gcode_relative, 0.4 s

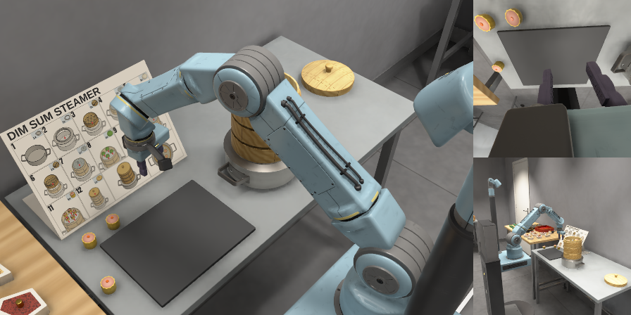R 642 120 178, 0 0 -100, 17 -98 0, 48. Base. Camera -120 596 1085, 49 -51 -70, -72 -70 1

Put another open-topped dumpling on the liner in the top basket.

G91 G1 X13.8 Y57.4 Z-69.5 A-0.2 B0.4 C5.3 S48.2
